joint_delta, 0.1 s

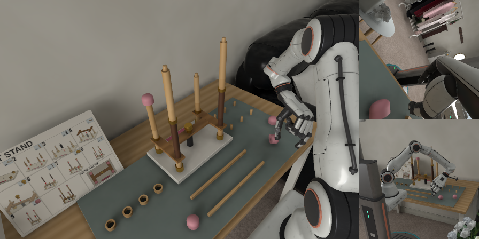R joints 47 44 88 -55 119 84, 311 -341 104, -10 51 -85, -99 -7 8, 37, tips 21 26 176, 21 107 178, 9 62 105, -14 57 94, -31 56 84. Torso joints 495. Base. Camera 84 351 781, 62 -45 -65, -65 -76 -9

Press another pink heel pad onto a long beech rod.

R529520464543534506499t500500500i500500500m500500500r500500500l501500500 B500500500
